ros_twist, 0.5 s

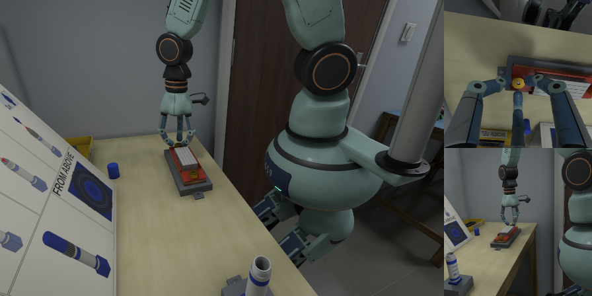R 311 -123 58, 0 0 -100, 25 97 0, 27, tips 0 -22 147, 18 10 146, -19 11 147. Base. Camera 360 469 337, -27 -85 -45, -96 27 7

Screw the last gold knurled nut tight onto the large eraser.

twist: {linear: {x: 0.000, y: 0.000, z: -0.015}, angular: {x: 0.01, y: 0.00, z: 1.50}}
gripper: {position: 0.026}
thumb: {thumb_x: 0.000, thumb_y: 0.000, thumb_z: 0.000}
index: {index_x: 0.000, index_y: 0.000, index_z: 0.000}
middle: {middle_x: 0.000, middle_y: 0.000, middle_z: 0.000}
cmd_vel: {linear: {x: 0.000, y: 0.000}, angular: {z: 0.000}}
